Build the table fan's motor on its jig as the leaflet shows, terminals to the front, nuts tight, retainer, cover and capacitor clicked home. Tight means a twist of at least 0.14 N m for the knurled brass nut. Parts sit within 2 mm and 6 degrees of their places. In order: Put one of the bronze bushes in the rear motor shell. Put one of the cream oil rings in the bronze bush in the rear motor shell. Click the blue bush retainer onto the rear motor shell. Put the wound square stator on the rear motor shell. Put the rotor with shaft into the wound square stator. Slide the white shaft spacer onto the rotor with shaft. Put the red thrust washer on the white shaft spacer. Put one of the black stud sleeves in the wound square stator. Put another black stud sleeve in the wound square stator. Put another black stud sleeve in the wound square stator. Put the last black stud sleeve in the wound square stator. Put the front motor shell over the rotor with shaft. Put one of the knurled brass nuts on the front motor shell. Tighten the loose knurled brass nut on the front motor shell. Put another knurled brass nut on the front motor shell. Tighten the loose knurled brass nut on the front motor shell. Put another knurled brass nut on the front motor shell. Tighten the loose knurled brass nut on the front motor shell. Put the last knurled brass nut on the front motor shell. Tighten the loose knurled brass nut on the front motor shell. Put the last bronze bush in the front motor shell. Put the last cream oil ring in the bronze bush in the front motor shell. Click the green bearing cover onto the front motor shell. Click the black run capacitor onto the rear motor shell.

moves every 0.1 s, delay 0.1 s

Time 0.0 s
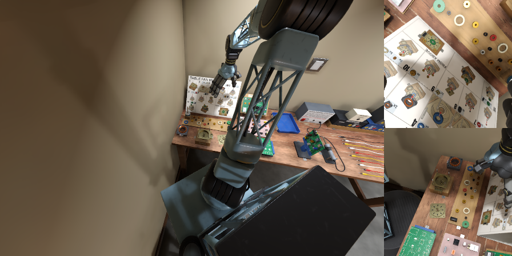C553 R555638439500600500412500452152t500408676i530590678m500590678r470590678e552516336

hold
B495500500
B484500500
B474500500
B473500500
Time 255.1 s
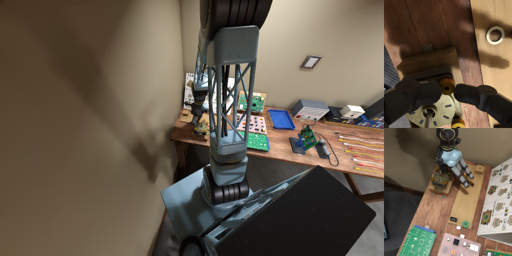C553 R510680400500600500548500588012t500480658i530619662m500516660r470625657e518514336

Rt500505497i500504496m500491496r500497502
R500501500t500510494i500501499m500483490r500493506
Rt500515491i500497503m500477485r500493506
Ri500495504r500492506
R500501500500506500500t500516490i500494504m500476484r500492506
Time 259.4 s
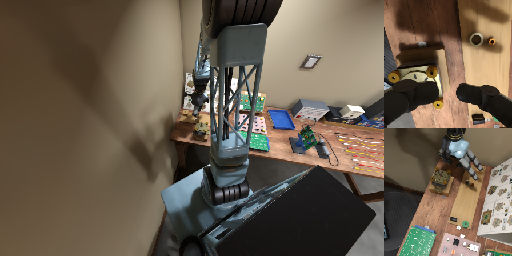C553 R510666408500600499533501594019t500477658i530623658m500520661r470625657e519511330

R500514513501469500500
R501515513500468500500
R501515513500468500500
R501515513500469500500
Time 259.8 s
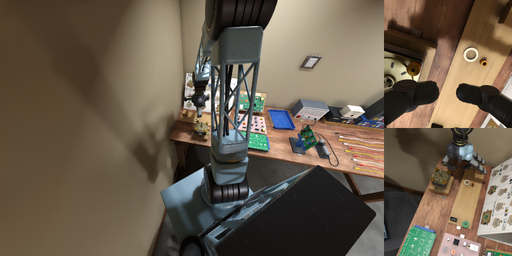C553 R510672413500600499487501599019t500477658i530623658m500520661r470625657e521515339

R501515513501469500500
R501515513501469500500
R501515513500469500500
R501515513500469500500
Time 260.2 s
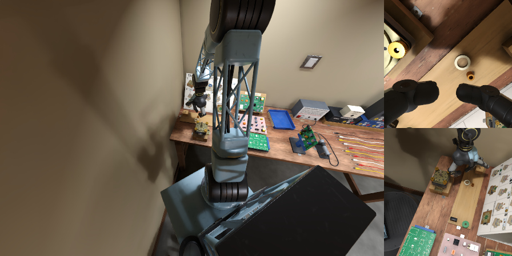C553 R511679419500600500444501583019t500477658i530623658m500520661r470625657e525520347

R501515514500469500500
R501514513501469501500e518513518
R500515512501468501500e519514518
R501515513500468500500
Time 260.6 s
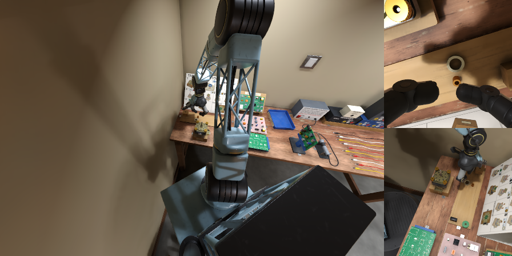C553 R511685425500600499413501549019t500477658i530623658m500520661r470625657e531525356

R501515513500469500500
R500515513500469500500
R501513511501470500500
R500510509501472500500
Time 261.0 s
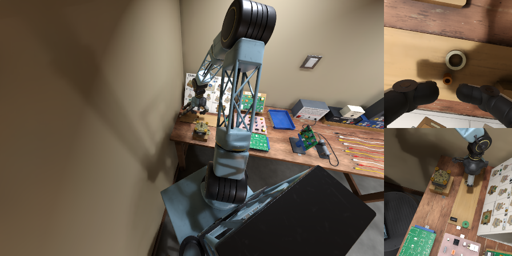C553 R511691430500600499400500504019t500477658i530623658m500520661r470625657e538532363

R501511507501480500500
R501516506500490500500
R500515504500497500500
hold
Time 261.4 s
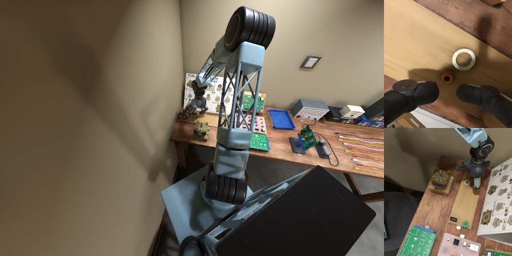C553 R511697433500600500403500474019t500477658i530623658m500520661r470625657e541537368

hold
hold
R500506500t500501500m500499500
R500511500t500502499i500501499m500498499
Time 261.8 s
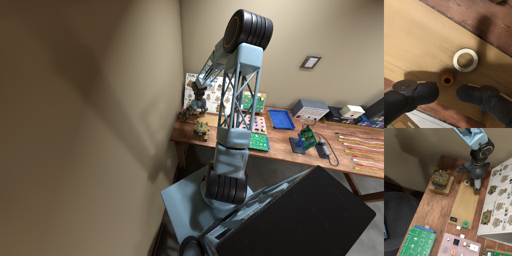C553 R511699434500600500403500474019t500477658i530623658m500520661r470625657e541538369

R500513500t500504498i500499501m500494497r500496503
R500510501t500501499i500501498m500498499r500500501
R500505500500499500500t500503499i500500499m500496498r500498502
Rt500500501i500503497m500502502r500502498
